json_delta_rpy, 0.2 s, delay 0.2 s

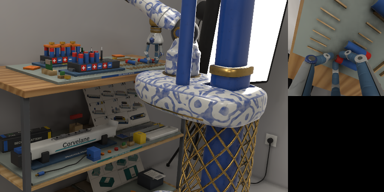R 462 -284 888, -1 0 -100, 100 -1 -1, 18, tips 0 -15 145, 17 8 146, -16 8 146. Base. Camera -839 1209 1186, 65 -72 -24, -73 -68 5

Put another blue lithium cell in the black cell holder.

{"arm": {"position": {"x": 3.8, "y": -0.4, "z": 11.4}, "rotation": {"roll": -0.3, "pitch": -2.5, "yaw": 0.0}, "grip": 0.02}}
